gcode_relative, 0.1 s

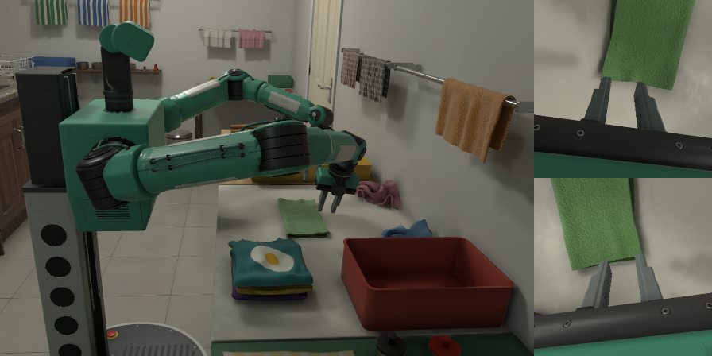R 624 -39 95, -14 28 -95, 99 -1 -14, 29. L 625 204 96, -14 -27 -95, -99 0 15, 28. Base. Camera 315 -1192 610, 11 93 -34, 99 -10 3

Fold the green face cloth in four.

T1 G91 G1 X-4.1 Y-0.7 Z3.7 A-0.7 B-1.1 C-0.1 S28.5
T2 G91 G1 X-3.3 Y0.5 Z3.5 A0.3 B-0.9 C0.2 S28.0
